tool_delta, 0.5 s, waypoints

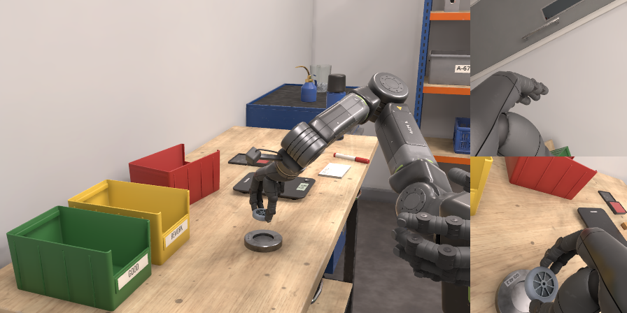R 57 459 1067, -12 99 4, -38 -8 92, 40, tips 15 18 125, 24 73 126, 6 74 125, -10 43 56, -22 42 51. L 199 193 469, -73 -13 67, 68 -17 71, 96, tips 15 12 123, 21 -106 124, 4 -106 125, -13 -107 122, -28 -104 102. Camera 545, 0 29 96, 100 1 0

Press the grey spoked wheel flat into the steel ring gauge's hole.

R495500529509489498486t501514498i499493499m500494498r500500501l501498501 L500500500500500500500
